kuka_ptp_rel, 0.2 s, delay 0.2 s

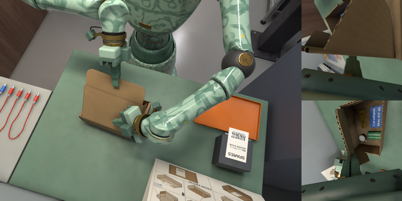R joints 102 17 -89 113 85 -99 35, 509 26 1013, 59 21 -78, -80 1 -60, 2. L joints 86 27 -86 64 141 -69 8, 608 57 906, 0 -72 -70, 55 58 -60, 0. Torso joints 281. Base. Camera 741 188 1591, -34 -6 -94, -33 94 6

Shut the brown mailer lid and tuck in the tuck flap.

R: PTP_REL {A1 -0.48, A2 -0.48, A3 -2.77, A4 4.09, A5 -7.15, A6 -2.66, A7 5.52}
R: GRIP(0.4)
L: PTP_REL {A1 0.01, A2 0.04, A3 0.00, A4 0.06, A5 -0.01, A6 0.02, A7 0.01}
L: GRIP(0.4)
